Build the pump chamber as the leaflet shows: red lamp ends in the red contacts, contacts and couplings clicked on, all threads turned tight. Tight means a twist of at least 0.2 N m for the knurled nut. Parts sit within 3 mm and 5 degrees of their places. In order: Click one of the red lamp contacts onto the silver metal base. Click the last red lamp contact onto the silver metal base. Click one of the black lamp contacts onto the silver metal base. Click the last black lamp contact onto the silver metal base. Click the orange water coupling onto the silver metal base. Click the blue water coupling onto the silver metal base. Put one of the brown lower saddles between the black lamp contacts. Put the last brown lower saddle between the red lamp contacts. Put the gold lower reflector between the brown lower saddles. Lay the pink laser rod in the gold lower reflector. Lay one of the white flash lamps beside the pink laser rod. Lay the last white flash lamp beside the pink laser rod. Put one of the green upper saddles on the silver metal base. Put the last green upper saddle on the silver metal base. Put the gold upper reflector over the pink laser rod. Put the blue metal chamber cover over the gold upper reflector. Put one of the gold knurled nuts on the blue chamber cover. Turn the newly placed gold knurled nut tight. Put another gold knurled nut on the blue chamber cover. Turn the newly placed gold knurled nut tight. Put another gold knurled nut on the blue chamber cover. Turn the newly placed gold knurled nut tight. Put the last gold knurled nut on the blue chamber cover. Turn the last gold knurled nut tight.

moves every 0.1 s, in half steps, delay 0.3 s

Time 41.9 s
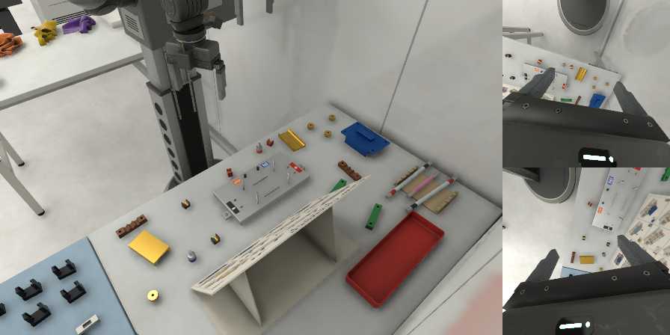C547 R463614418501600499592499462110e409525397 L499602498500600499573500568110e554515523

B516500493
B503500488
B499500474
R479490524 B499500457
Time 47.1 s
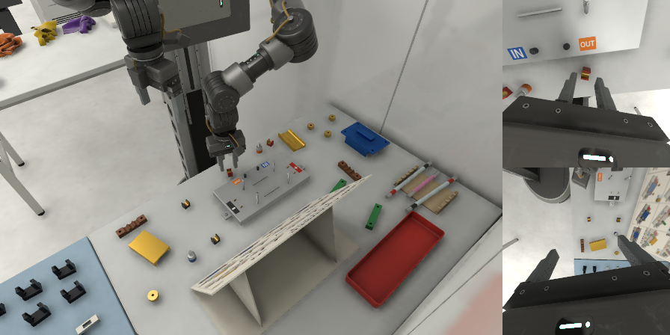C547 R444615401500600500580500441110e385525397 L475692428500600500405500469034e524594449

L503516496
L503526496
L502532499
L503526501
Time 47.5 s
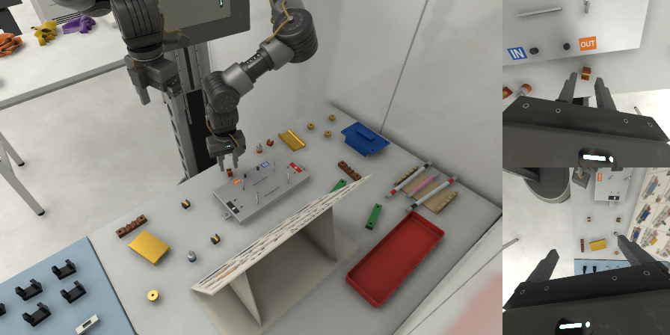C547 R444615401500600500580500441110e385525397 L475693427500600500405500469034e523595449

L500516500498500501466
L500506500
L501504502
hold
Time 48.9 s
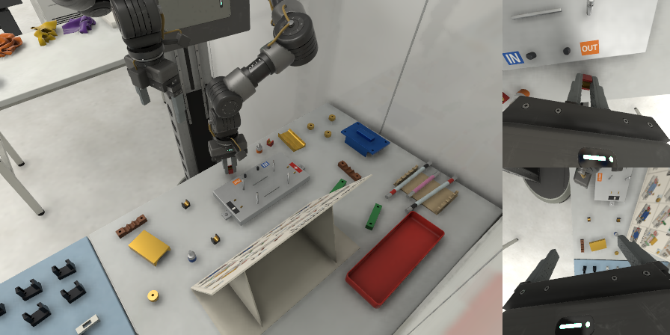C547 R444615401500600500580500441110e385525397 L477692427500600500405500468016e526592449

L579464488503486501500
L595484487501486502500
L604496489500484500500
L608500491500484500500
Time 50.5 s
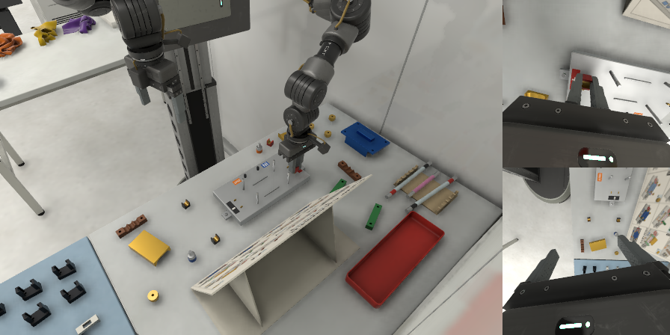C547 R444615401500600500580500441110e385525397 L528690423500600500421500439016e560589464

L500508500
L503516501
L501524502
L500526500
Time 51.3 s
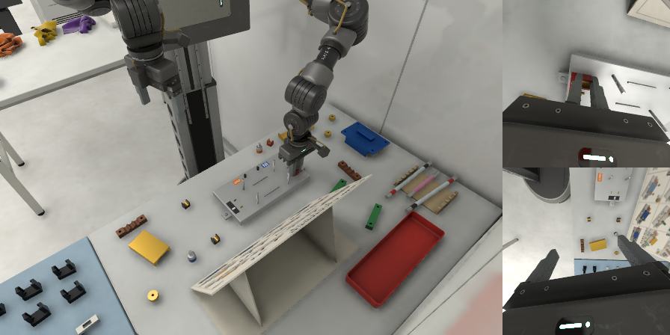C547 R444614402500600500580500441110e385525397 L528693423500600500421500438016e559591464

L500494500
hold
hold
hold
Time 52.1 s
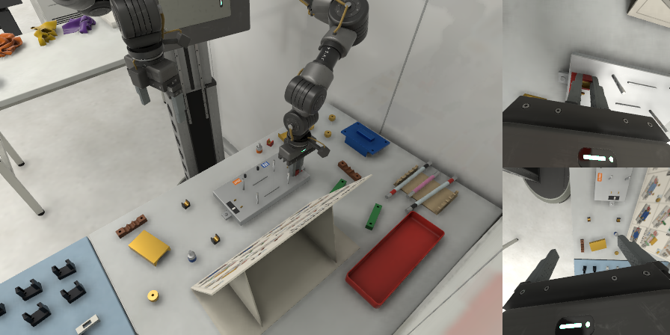C547 R444615401500600500580500441110e385525397 L528693423500600500421500438016e559591464

hold
hold
hold
hold
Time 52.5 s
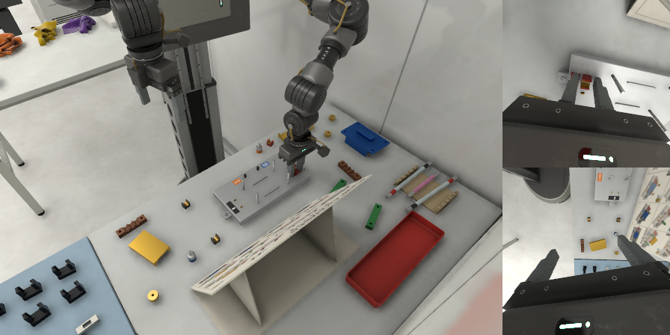C547 R444615401500600500580500441110e385525397 L528693423500600500421500438028e559591464

L498492501
L498480501
L501464502
L498456505500498500500
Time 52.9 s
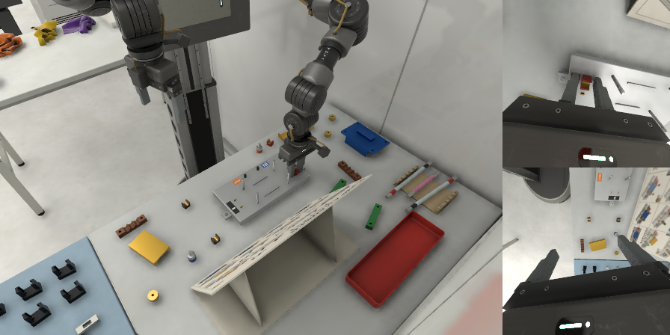C547 R444615401500600500580500441110e385525397 L528693423500600500421500438028e559591464

L490460523500494500500
L480474544501490502506
L471490565501486502500
L464504582500482500500e521512518
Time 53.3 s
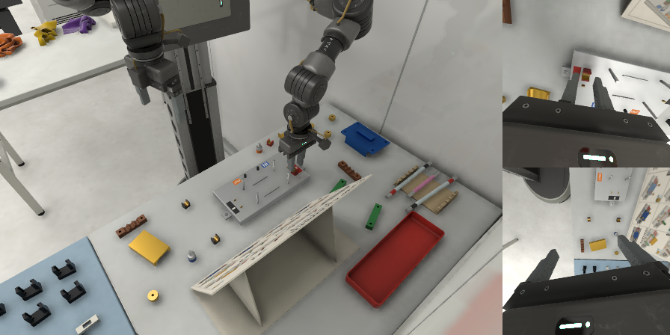C547 R444615401500600500580500441110e385525397 L527685425500600500422500437028e562586465

L459512591500480500500e515518515
L459514591500480500500e508522512
L458514592503480501500
L458516589503480501500
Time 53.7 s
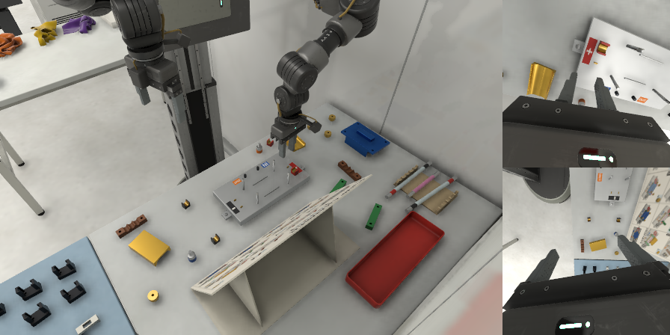C547 R444615401500600500580500441110e385525397 L520685441500600499431499428034e566588469

L466520574500482500500
L476522553500488500500
L486520530
L495516512
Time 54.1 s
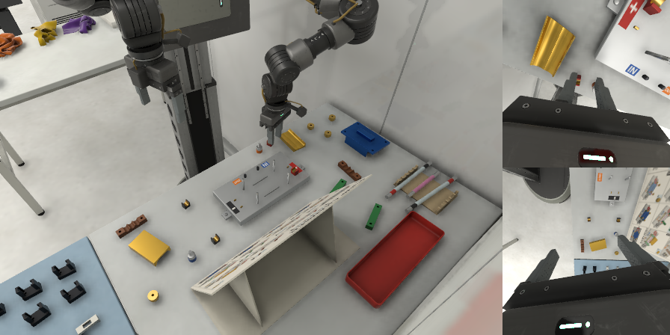C547 R444615401500600500580500441110e385525397 L512688459500600499442499419034e566594470

L499510503500498500500
hold
hold
hold
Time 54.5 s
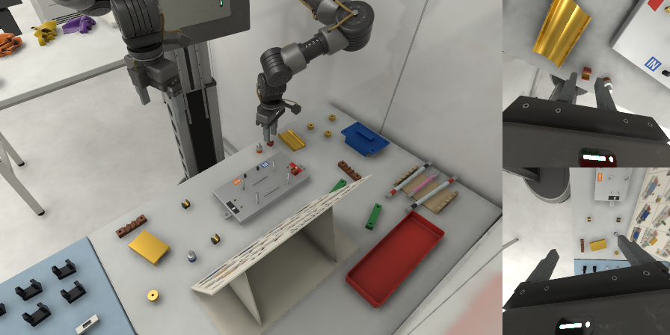C547 R444615401500600500580500441110e385525397 L510692463500600500444500417034e565598470

L500508500500502500500
L500516500
L500526500502504499500
L500530500
L500524500500502500500
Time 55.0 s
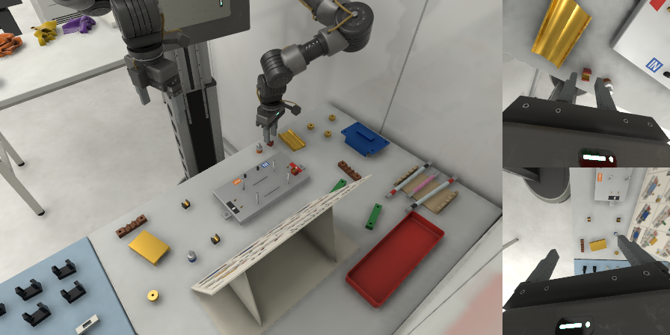C547 R444615401500600500580500441110e385525397 L510693463500600500444500417034e565600471

L500514500498502501466
L500508500
L500504500500500500500
hold
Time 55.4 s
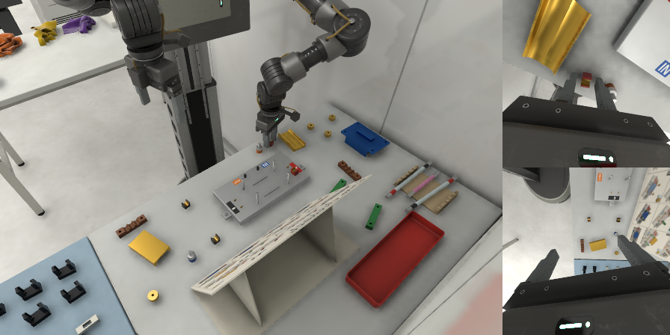C547 R444615401500600500580500441110e385525397 L510698463500600500442500418034e564603472

L500500500
hold
hold
hold
hold
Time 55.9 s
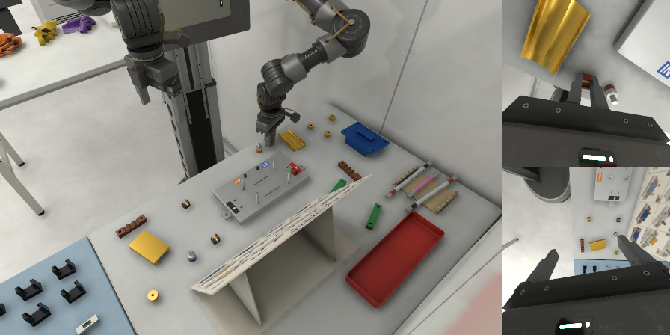C547 R444615401500600500580500441110e385525397 L510699463500600500442500418016e564604472

L500492500
L502482499
L503466489500504500500
L509456478500508500500
L516454458500512500500e507448487
L522460439500516500500
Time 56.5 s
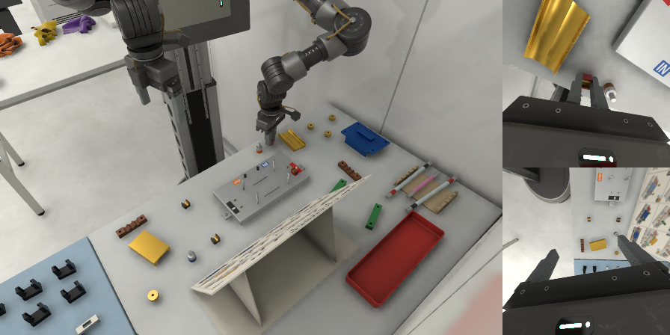C547 R444615401500600500580500441110e385525397 L510695462500600500441500419016e565601471

L528472424500518500500
L532486418500518500500
L534494414500520500500
L532500418500520500500
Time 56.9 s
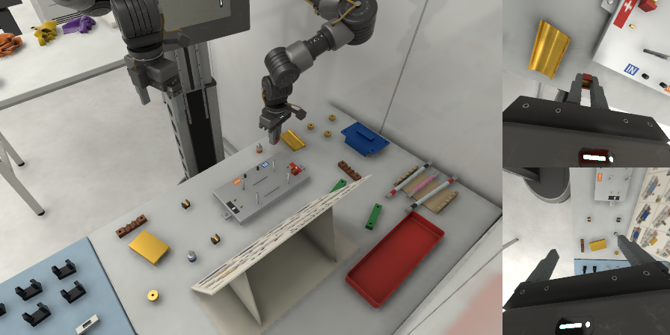C547 R444615401500600500580500441110e385525397 L515687450500600500433500426016e566591469

L526508433497516499500
L519516450497510499500
L510518472500506500500
L505514488
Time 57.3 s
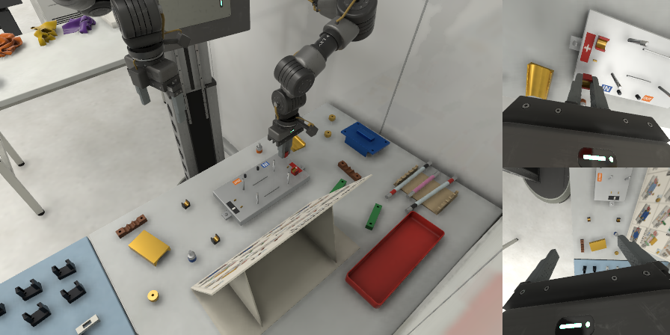C547 R444615401500600500580500441110e385525397 L522687433500600501423500436016e563589466

hold
L501502502
hold
hold
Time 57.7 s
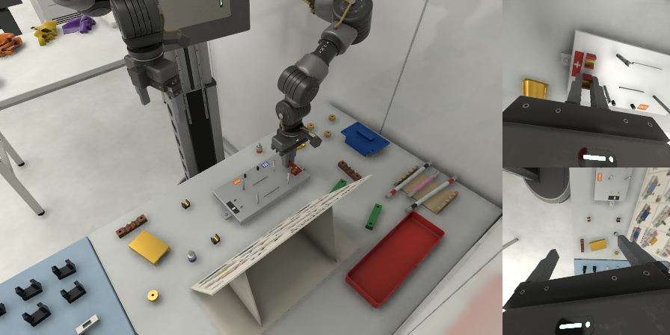C547 R444615401500600500580500441110e385525397 L523690429500600501422500438016e561590465

L498508501
L498516501
L500526500
L500528500
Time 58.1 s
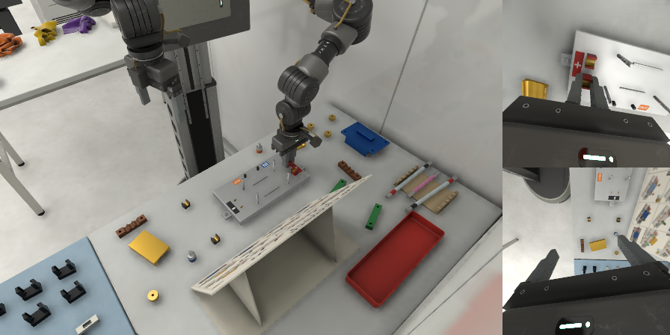C547 R444615401500600500580500441110e385525397 L523690429500600501422500438016e561591465

L500520500
L498514501
L498506501e499496498
L498496501
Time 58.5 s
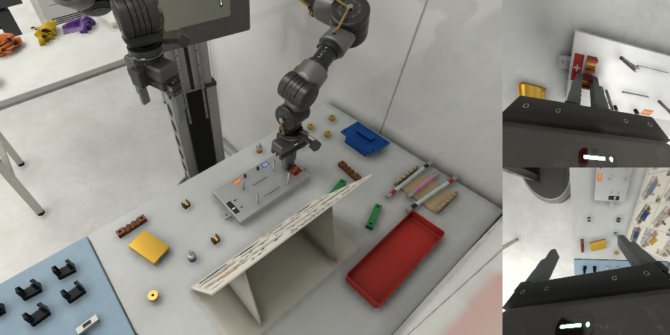C547 R444614402500600500580499441110e385525397 L523693429500600500422500438016e560593465

L498494501
hold
hold
hold
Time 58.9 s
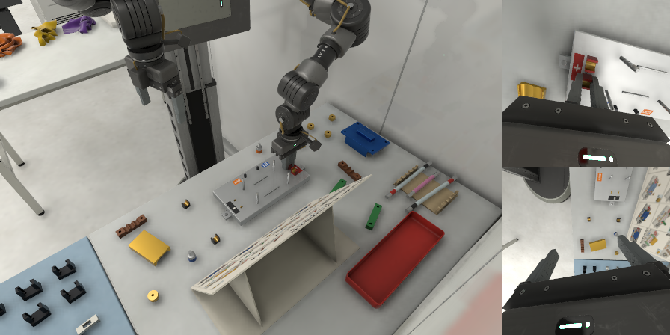C547 R444615401500600500580500441110e385525397 L523693429500600501422500438016e561592465

L498496501500500500512
L498498501
L498500501
hold
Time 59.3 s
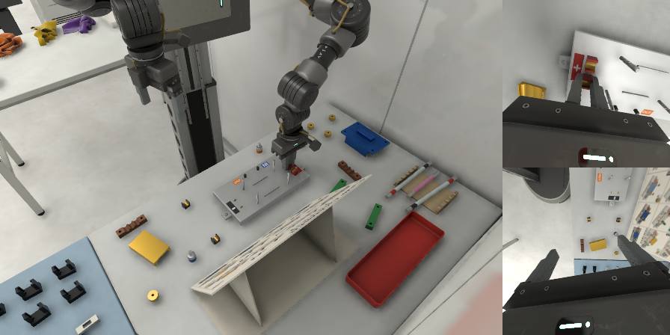C547 R444615401500600500580500441110e385525397 L523693429500600500422500438016e560592465

hold
L502500499
hold
hold
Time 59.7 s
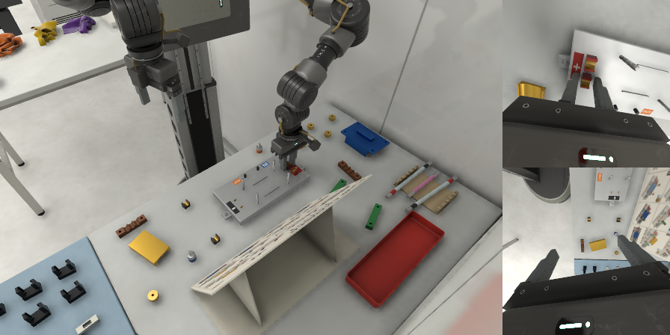C547 R444615401500600500580500441110e385525397 L523693429500600500422500438028e560592465

hold
R500506500500508500460 L500492500
R500516500500520500460 L499484503
R501530497500538500460 L500468509500506500500
R500542496500554500460 L500456518500512500500
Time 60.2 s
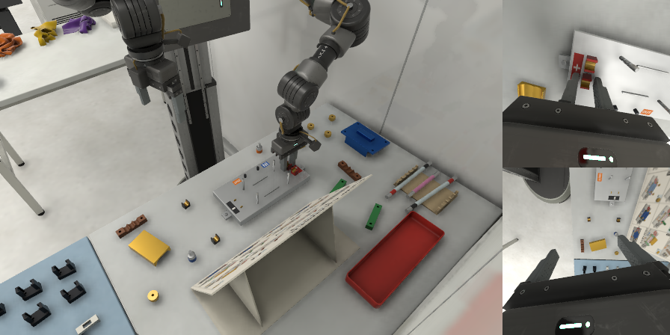C547 R444615401500600500580500440110e385526397 L523693429500600500422500438028e560592465

R500548496500562500460 L500446531500520500500
R499550498500564500460 L499442546500528500500
R499552498500566500471e511534483 L501440554500532500500
R501552497500568500500e512532485 L500448552500530500500
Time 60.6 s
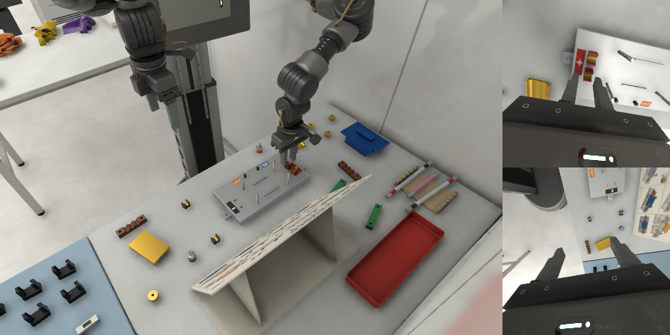C547 R444622401500600500558500418070e387532393 L523686432500600500418500443028e564586466

R500554496500568500500e511536486 L500464538500524500500
R500552496499566498500 L500480522501514502500
R499552494499566498500 L500490509
R499552494500566500500 L499496503502502499500
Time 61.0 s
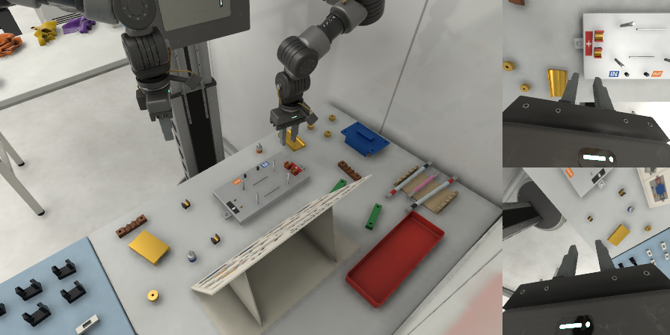C547 R444633400500600500511500401034e389539390 L523674442500600499408500462028e570577470

R500554496500568500500
R501552497498568501500
R501552497498568501500e511536490
R501552497500566500500
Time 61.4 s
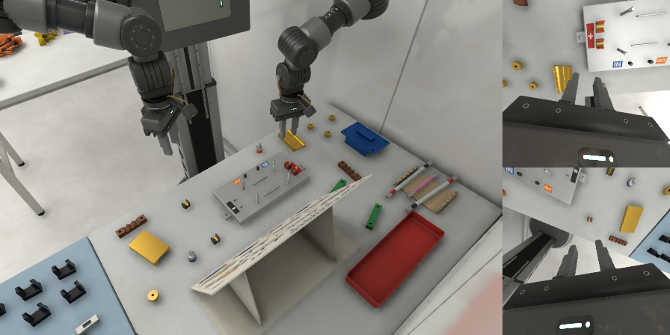C547 R444645399500600500463500407034e391549387 L523672444500600500406500466028e570576471

R500552496500566500500
R498552496500568500500
R500552496500568500500
R500552496499568498500
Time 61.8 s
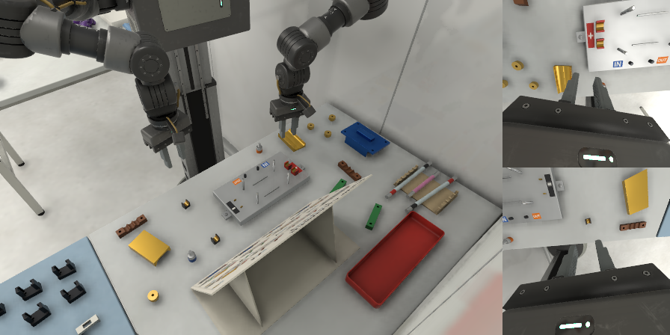C547 R444656398500600500422500437034e393558385 L523672444500600500406500466028e570576471

R501552497499566498500e505542497 L500500500
R501550497500566500500
R500552496500568500500
R500554496500568500500
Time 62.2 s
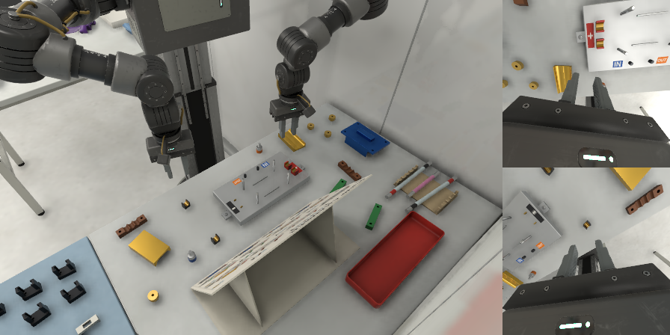C547 R444668397500600500402500483034e394568384 L523672444500600500406500466028e570576471

R500554496500566500500
R498552496500564500500
R499550498498556501500e504538503
R499548498498544501500
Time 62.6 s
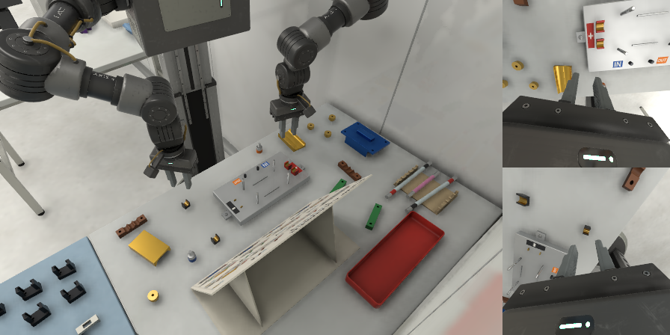C547 R444679396500600501405500532034e394578383 L523672444500600500406500466028e570576471

R502536499499526498500
R500522500
R499510498500502500500
hold
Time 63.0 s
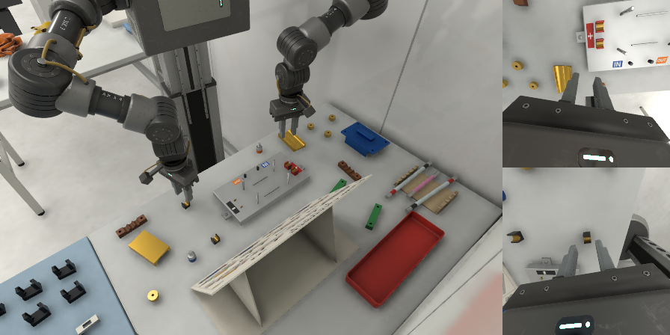C547 R444690396500600500424499565034e395586384 L523672444500600500406500466028e570576471

hold
hold
R498506501
R496514502500502500500
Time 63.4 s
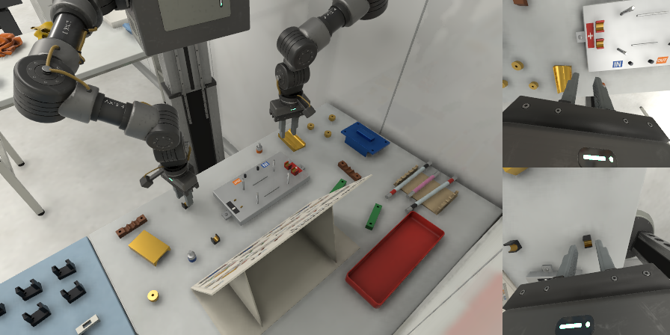C547 R444692395500600500425500566034e395587384 L523672444500600500406500466028e570576471

R495526503
R496532502
R498526501
R501516502497500499466
